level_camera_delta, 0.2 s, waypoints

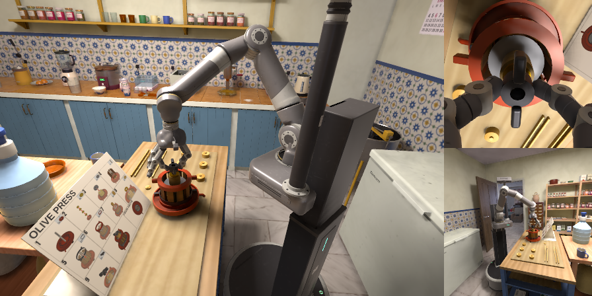R -189 538 789, -2 100 -1, -95 -2 -30, 30, tips 0 -28 175, 30 98 176, 0 25 177, -30 96 176. Base. Camera 758, 1 49 87, 100 -3 0

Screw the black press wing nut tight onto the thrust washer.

R500500500500548500485t500518494i500500500m500472489r500500500 B500500500
